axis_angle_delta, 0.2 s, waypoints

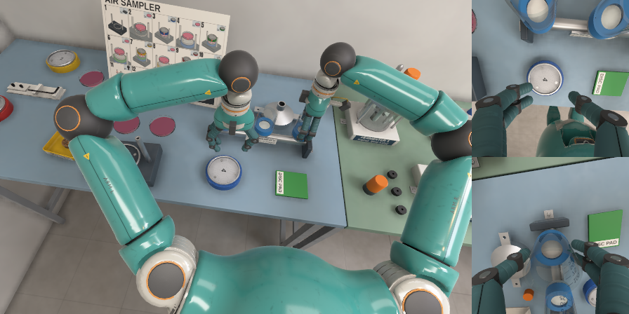R 540 -68 111, 0 -1 -100, -99 11 -1, 63, tips 0 -40 145, 12 40 146, -12 39 146. L 418 144 146, 0 0 -100, 0 -100 0, 55, tips 0 37 145, 12 -35 147, -12 -35 147. Base. Camera 73 134 658, 52 -1 -86, 10 -99 7

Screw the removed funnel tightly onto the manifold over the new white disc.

right position: -0.1 0.0 0.0; rotation: -0.02 0.01 1.00 26.0; gripper: 6.4; thumb: 0.0 0.0 0.0; index: 0.0 0.1 0.0; middle: 0.0 0.0 0.0
left position: 0.0 0.0 0.0; gripper: 5.6; thumb: 0.0 -0.1 0.0; index: 0.0 0.0 0.0; middle: 0.0 0.0 0.0
